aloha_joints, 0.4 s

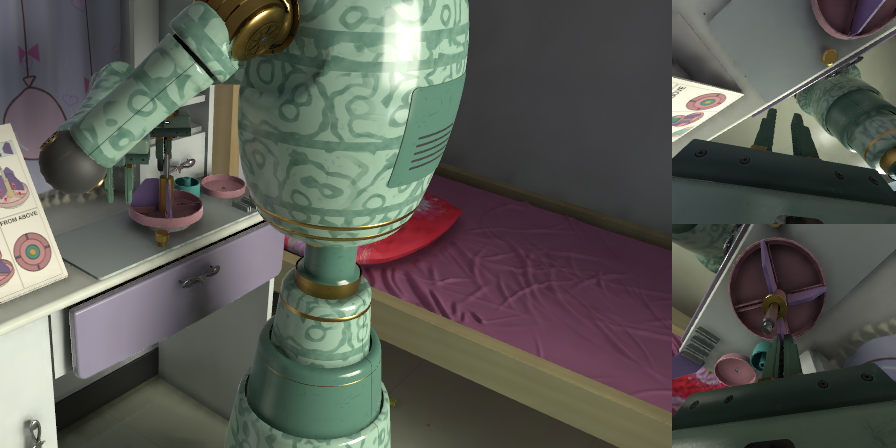R joints 54 7 -68 66 81 -105 121, 485 -41 123, 0 0 -100, 59 81 0, 3. L joints 33 38 -52 114 90 -124 53, 361 187 158, -1 0 -100, -72 -69 1, 22. Torso joints 426. Base. Camera -647 1036 752, 48 -77 -43, -82 -57 11
[0.572, 0.663, -0.911, 1.992, 1.571, -2.159, 0.928, 0.20, 0.948, 0.122, -1.184, 1.146, 1.422, -1.835, 2.119, 0.03, 0.426, 0.000, 0.000, 0.000]

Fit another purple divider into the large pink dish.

[0.572, 0.663, -0.911, 1.992, 1.571, -2.160, 0.928, 0.20, 0.929, 0.110, -1.194, 1.129, 1.392, -1.803, 2.108, 0.00, 0.426, 0.000, 0.000, 0.000]
